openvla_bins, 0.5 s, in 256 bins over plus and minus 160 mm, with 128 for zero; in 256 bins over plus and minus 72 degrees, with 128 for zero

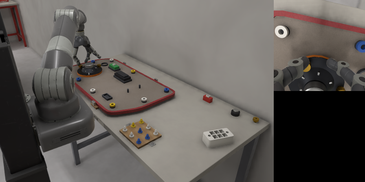R -362 -202 1567, -1 87 49, 70 -34 63, 36, tips 0 -34 177, 30 124 157, 0 25 178, -30 117 164. Base. Camera 1516, -2 -87 -48

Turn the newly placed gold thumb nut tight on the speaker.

114 137 110 129 128 128 40 128 131 127 128 128 128 128 128 128 128 130 127 128 128 127
